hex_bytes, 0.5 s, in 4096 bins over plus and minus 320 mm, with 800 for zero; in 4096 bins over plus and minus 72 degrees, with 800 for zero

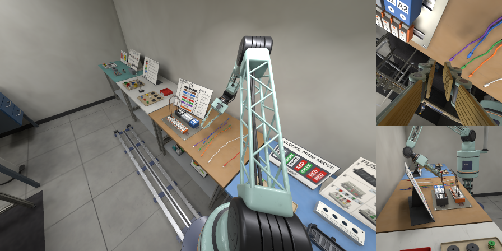R 133 736 759, -61 63 -48, 77 35 -53, 19. Base. Head -20 44. Camera 861, 0 70 72, 100 0 0

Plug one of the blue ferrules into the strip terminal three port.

85B9698DF71170D99FE50800800800800800
